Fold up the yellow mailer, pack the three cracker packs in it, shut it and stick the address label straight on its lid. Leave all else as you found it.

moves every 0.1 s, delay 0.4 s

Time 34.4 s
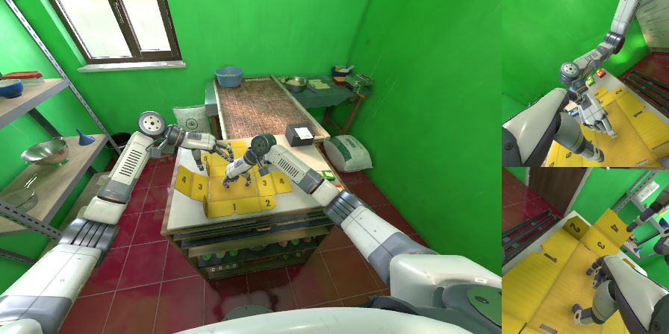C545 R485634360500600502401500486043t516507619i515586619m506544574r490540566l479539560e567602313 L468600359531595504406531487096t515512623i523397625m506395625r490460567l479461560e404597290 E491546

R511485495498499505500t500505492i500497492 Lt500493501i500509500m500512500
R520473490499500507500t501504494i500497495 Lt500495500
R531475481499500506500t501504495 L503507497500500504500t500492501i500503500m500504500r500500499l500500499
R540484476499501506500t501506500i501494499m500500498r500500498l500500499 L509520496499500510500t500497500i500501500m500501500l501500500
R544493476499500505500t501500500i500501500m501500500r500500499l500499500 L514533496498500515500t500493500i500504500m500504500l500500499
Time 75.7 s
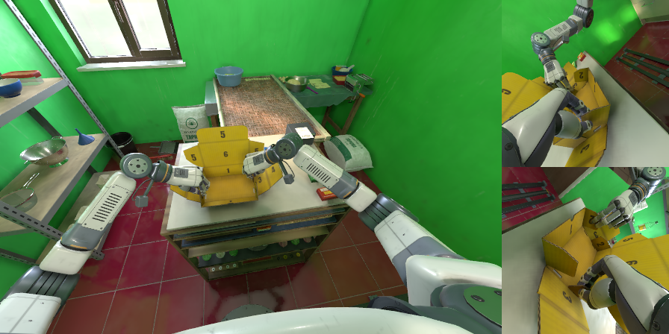C545 R501625367494592538402500483000t514539624i523551625m506551624r490542556l478541551e589599306 L453621343515597520402517488000t515459625i524446626m506446625r490460562l479460555e389605265 E491546

L499504511492501495500
L498506514490501493500r500499499l500499499
L497508514490500493500
L497509514490500494500
L498511513489500494500r499499499l500499499
L498512512489500493500
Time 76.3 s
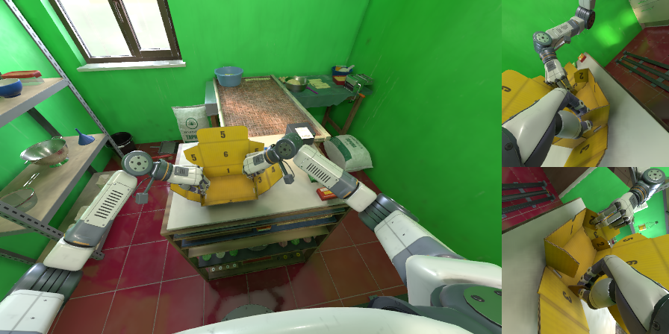C545 R501625367494592538402500483000t515539624i523551625m506551624r490542556l478541551e589599306 L453622344518597515403519488000t515459625i524446626m506446625r490459557l478459552e391605267 E491546

L498512511490500494500
L498512508493499496500
L500510504495500498500t501486495i498511496m500508496r500499499
Rt507520492 L500509502497500500500
L501510501497500502500
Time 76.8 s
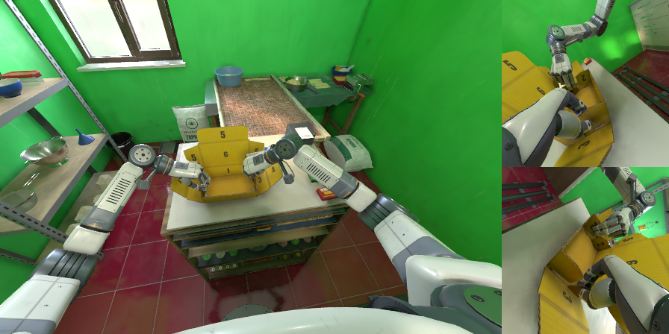C545 R501625367494592538402500483000t515539624i523551625m506551624r490542556l478541551e588599306 L453625349529596497405528484000t515459624i524446626m506445626r490458556l478458551e396605274 E491546

L501511500497500503500
L501512499497501503500
hold
R500505502
Lt501485494m499507496
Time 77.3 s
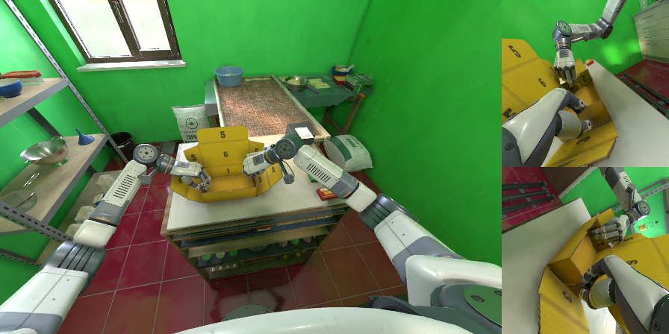C545 R501625367494592538402500483000t515539624i523551625m506551624r490542556l478541551e588599306 L453628352532594489407530480000t516458624i524446626m507445626r490457556l478458551e399604278 E491546

hold
hold
hold
Rt504512496i499494498m500496498
R500504502t500501500i500499500m500499500
R500503502t500498500i500502500m500502500
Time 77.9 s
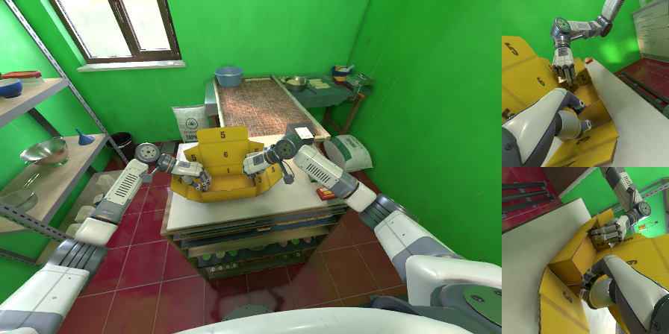C545 R501626367494592538402500483000t515539624i523551625m506551624r490542556l478541551e588599307 L453628352530595488406528481000t516458624i525446626m507444626r490457555l478458550e399603279 E491546

Rt500496500i500505500m500504500
R500502502t501491500i501511500m500511500r500499502l500499501
Rt501479500i500520500m500519500r500499504l500499503
R500499502i500522500m500521501l500498506
R500498502498500500500m500516501r500499506l501499505
R500488504492500499500l500500502
R499478505485501497500r500499505l501500502
R500470506480501497500r500500502l500500502
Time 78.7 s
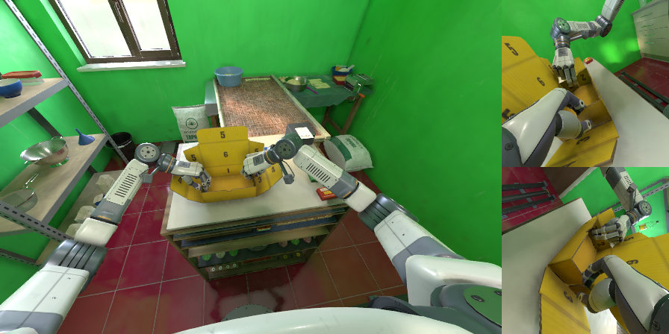C545 R501626367494593537401501483021t515527624i524563625m506563625r490541558l478541552e588599307 L453628352530595488406528481000t516458624i525446626m507444626r490457555l478458550e399603279 E491546

R503472505479500497500r500500502
R510473503481500499500l500500502
R519474501485500501500
R535478497490500504500
R549484493494500508500
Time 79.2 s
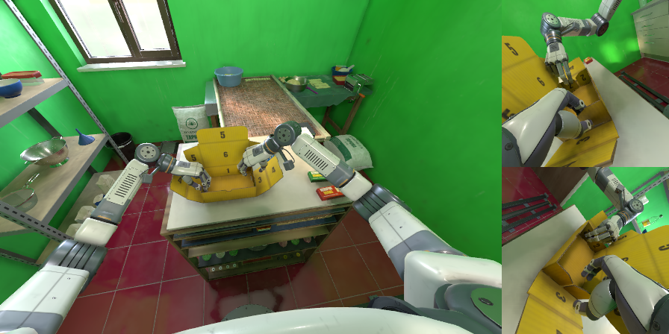C545 R502618367497598521401500484049t515515624i524579625m506579625r490540565l479539558e584594313 L453628352530595488406528481000t516458624i525446626m507444626r490457555l478458550e399603279 E491546

R555492493497500512500
R552499496498500514500 L501511499
R545506501497500517500
R538510504497500519500
R536513506496500520500
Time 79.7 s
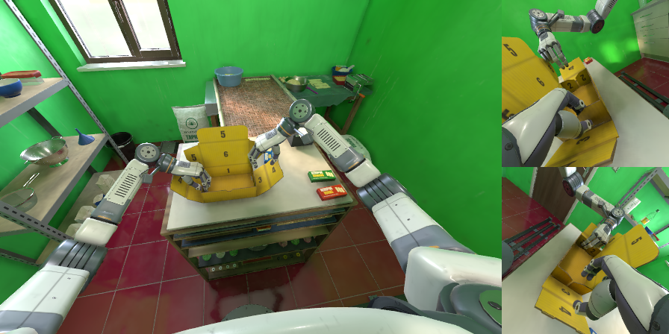C545 R514606365492600499402492484049t515515624i524579625m506579625r490540566l478539559e588588314 L453628352530595488406528481000t516458624i525446626m507444626r490457555l478458550e399603279 E491546

R533513507497500518500
R521510505498500512500
R508505503
hold
R499501502
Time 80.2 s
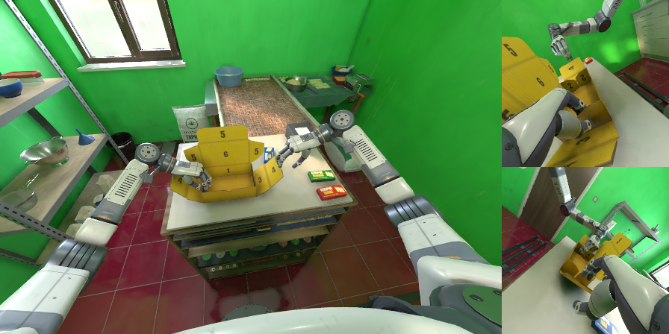C545 R536608364463593495409463485049t515515624i523579625m506579625r490540566l478539560e601594302 L453628352530595488406528481000t516458624i525446626m507444626r490457555l478458550e399604279 E491546

hold
R498512501
R495532501
R483534499
R465513497e490509501
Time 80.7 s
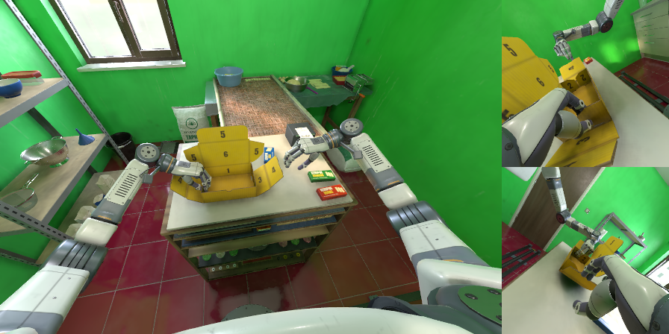C545 R541610365453588494413453485049t515515624i523579625m506579625r490540566l478539560e602596299 L453628352530595488406528481000t516458624i525446626m507444626r490457556l478458550e399604279 E491546

R458494496500500500500
R464493496499500501500
R469496497499500504500
R465493496499500507500
R461492496499500509500 L500511499497500501500
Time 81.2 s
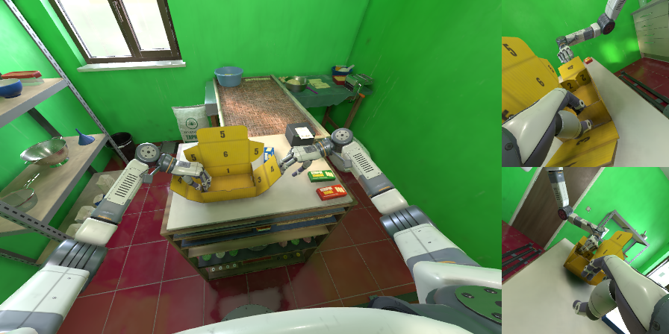C545 R534619364453588494413453485049t515515624i523579625m506579625r490540566l478539560e599599299 L453628352530595488406528481000t516458624i525446626m507444626r490457555l478458550e398603279 E491546

R463495496498500509500
R469503497499500507500
R474511498499500506500
R476516498m500502500
R476517498i501504501
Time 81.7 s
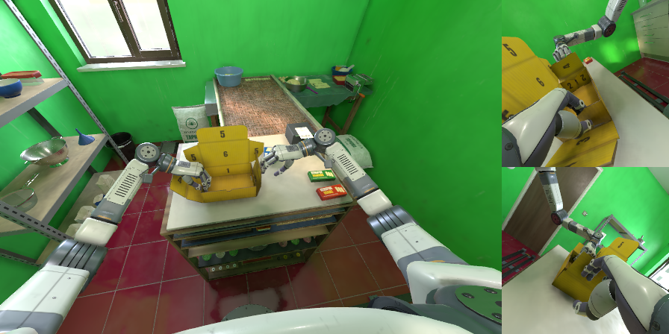C545 R516614361447584493417446486049t515515624i523579625m506578625r490540566l478539560e592603300 L453628352530595488406527481000t516458624i525446626m507444626r490457556l478458550e399603279 E491546

R479516499500500496500
R486513500501500492500i500501500m500504501
R492510501502500489500i500499500
R495508501502500488500
R495509501502500486500m500500501e503489509
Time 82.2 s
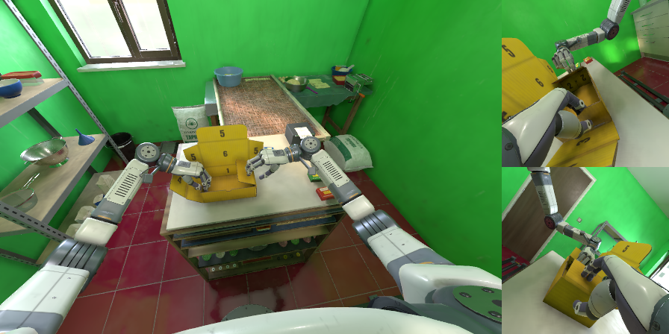C545 R503617360439579491422438487048t515515624i524578625m506577624r490540566l478539560e584609300 L453628352530595488406527481000t516458624i525446626m507444626r490457556l478458550e398603279 E491546

R494512500502500483500t500500501m500499501e502487511
R495514501502500482500m500498500
R498512501502500484500i499499500
R501507502502500485500m500498499
R502505502502500484500
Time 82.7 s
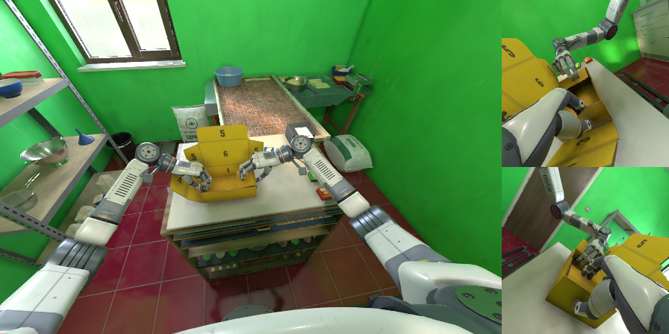C545 R499622359453588494413453485050t515515624i524579626m506581625r490540566l478539560e583606303 L453628352530595488406527481000t516458624i525446626m507444626r490457556l478458550e399603279 E491546

R502503502502500482500
R503501502502501482500
R502500502502500482500i500498500
R501500502502500482500i500498499m500498500r500500501
R500500502502500486500i500497499
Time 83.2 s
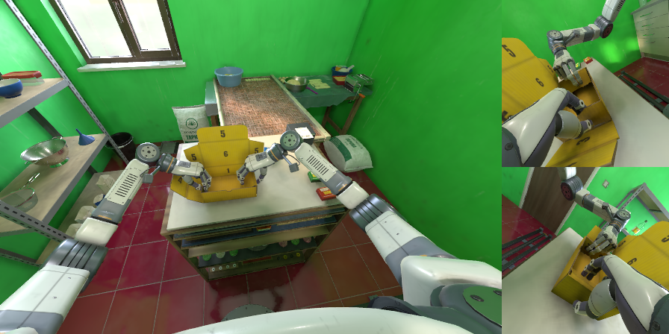C545 R499626359479598497404479484050t515515625i523580626m506579625r490540565l478539560e583600308 L453628352530595488406527481000t516458624i525446626m507444626r490457556l478458551e399603279 E491546

R500500502501500492500
hold
hold
hold
hold
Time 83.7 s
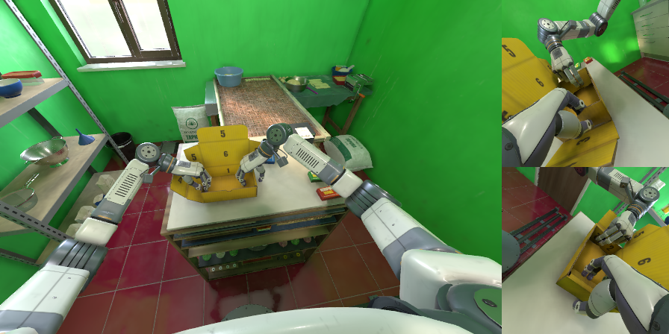C545 R501625359508600501402508484050t515515625i523579625m506579625r490540566l478539560e579594315 L453628352530595488406527481000t516458624i525446626m507444626r490457556l478458551e399603279 E491546

Rt501514500i498500501m498501500
Rt500512501i498495501m498493500
Rt501512500i500496501m498495501
Rt501512499i501490499
Rt502513499m499498501
Rt502513498
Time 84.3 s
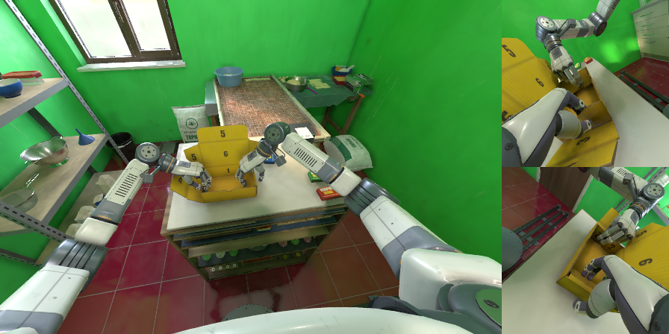C545 R501625359510599502402510484047t515517625i523579625m506579625r490540566l478539560e579593315 L453628352530595488406527481000t516458624i525446626m507444626r490457556l478458551e399603279 E491546

Rt501516497i500494499m499498500
Rt501518495i500495499
Rt500518495
Rt500518495
Rt499518494
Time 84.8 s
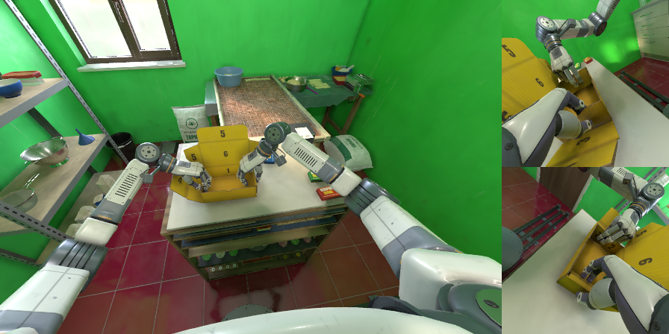C545 R501625360510599502402510484027t517532626i523573625m504575627r490540566l478539560e579593315 L453628352530595488406527481000t516458624i525446626m507444626r490457556l478458550e399603279 E491546

Rt498518494
hold
R495502501500500500500t499503499i500501500m503492498
R496502500500500499500
Rt500509497i500498500m503496498r500500499
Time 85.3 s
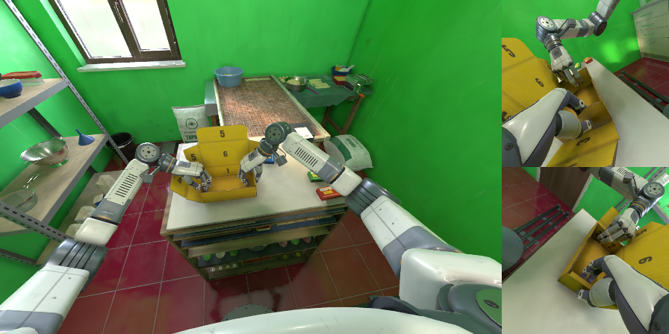C545 R502625360511599502402511484021t516537625i524572625m503574627r490540566l478539560e579593315 L453628352530595488406527481000t516458624i525446626m507444626r490457556l478458550e398603279 E491546

R497502501500500499500t502524492i499492499m501494498r500500497l501500498
R498501501499500502500t504535485i498487497m500489496
R498501501499500505500t504537482i498487496m499487495r500500497l501500497
R498500501499500509500t503532484i499488497m499489496r500500497
R500499501498500511500t502527486r500500497l500500498 Lt503487495i498508497m498511495
